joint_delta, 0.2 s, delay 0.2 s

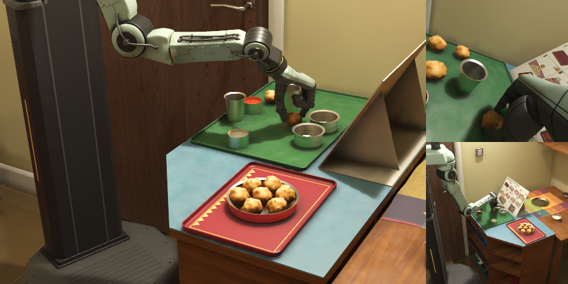R joints -38 14 82 24 -67 -41, 463 420 43, 0 0 -100, 24 97 0, 23, tips 20 26 149, 20 84 150, 8 52 88, -13 48 78. Torso joints 728. Camera 1797 -844 861, -72 53 -44, 60 80 -3

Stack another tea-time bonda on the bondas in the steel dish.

R500500506499494503484t501506499i501495499m500500495r500501495
